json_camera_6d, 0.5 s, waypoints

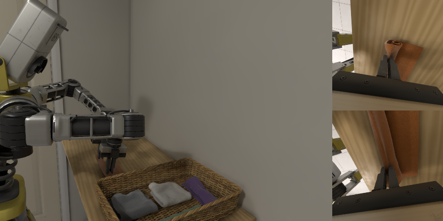R -254 271 991, -19 97 12, 86 11 50, 7. L -336 234 1133, -19 97 12, 86 10 50, 5. Base. Camera 532, 4 -98 -21
{"right": {"position": [-0.254, 0.271, 0.991], "rotation": [-0.475, -0.200, 0.857, 0.859, 0.110, 0.501], "gripper": 0.007}, "left": {"position": [-0.336, 0.234, 1.133], "rotation": [-0.472, -0.200, 0.859, 0.861, 0.104, 0.497], "gripper": 0.005}, "base": [0.000, 0.000, 0.000]}

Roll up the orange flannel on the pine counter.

{"right": {"position": [-0.231, 0.268, 1.002], "rotation": [-0.471, -0.199, 0.860, 0.806, 0.300, 0.510], "gripper": 0.005}, "left": {"position": [-0.314, 0.231, 1.144], "rotation": [-0.471, -0.200, 0.859, 0.804, 0.304, 0.511], "gripper": 0.000}, "base": [0.000, 0.000, 0.000]}
